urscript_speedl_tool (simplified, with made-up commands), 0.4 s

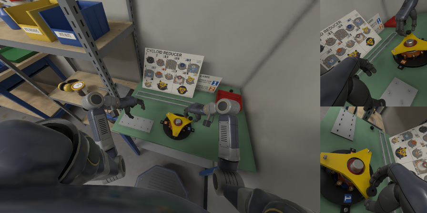R 186 568 324, 0 100 0, -75 0 67, 36, tips 15 21 124, 24 73 125, 7 72 125, -10 40 66, -21 39 60. L -130 516 334, 26 97 -3, -70 16 -70, 64, tips 15 -7 124, 24 -86 126, 6 -86 125, -10 -40 66, -22 -39 60. Base. Head 16 54. Camera 643, 0 81 59, 100 0 0

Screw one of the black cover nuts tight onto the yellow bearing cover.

right: speedl(in_tool([0.001, -0.001, 0.000, 0.00, 0.00, -0.01]), a=5)
right: rq_move(182)
right: set_thumb([0.001, 0.013, -0.001])
right: set_index([0.000, -0.011, 0.000])
right: set_middle([-0.001, -0.013, 0.000])
right: set_ring([0.000, 0.000, 0.000])
right: set_little([0.000, 0.000, 0.000])
left: speedl(in_tool([0.000, 0.001, 0.000, 0.00, 0.00, 0.00]), a=5)
left: rq_move(86)
left: set_thumb([0.000, 0.000, 0.000])
left: set_index([0.000, 0.000, 0.000])
left: set_middle([0.000, 0.000, 0.000])
left: set_ring([0.000, 0.000, 0.000])
left: set_little([0.000, 0.000, 0.000])
set_base([0.000, 0.000, 0.000])
set_head([0.00, 0.00])
